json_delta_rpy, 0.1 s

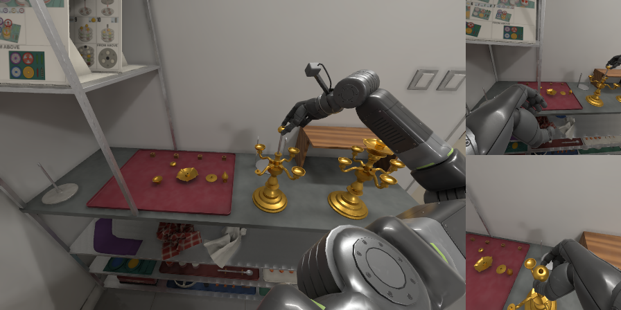R 293 -568 342, 46 33 -83, 57 -82 -1, 18, tips 15 23 124, 15 67 125, 7 45 62, -10 43 56, -22 42 51. L 437 123 365, -30 -63 -71, -78 59 -20, 40, tips 15 -20 124, 21 -74 125, 4 -74 125, -12 -75 122, -27 -77 109. Base. Head -47 33. Camera 61 -67 585, 56 -61 -56, -73 -68 1

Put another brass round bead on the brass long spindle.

{"right": {"position": {"x": 0.1, "y": 0.1, "z": -6.0}, "grip": 0.03}}
